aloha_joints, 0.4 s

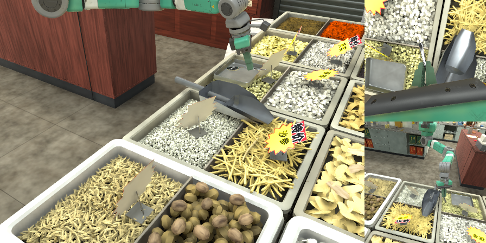R joints -53 86 83 64 -70 -79 -33, 655 276 117, 30 17 -94, 38 -93 -5, 5. Torso joints 9. Base. Camera 1013 -739 596, -44 70 -57, 85 53 0
[-0.928, 1.504, 1.444, 1.116, -1.225, -1.383, -0.568, 0.05, 0.009, 0.000, 0.000, 0.000]

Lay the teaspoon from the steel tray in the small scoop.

[-0.842, 1.498, 1.452, 1.077, -1.267, -1.320, -0.292, 0.00, 0.011, 0.000, 0.000, 0.000]
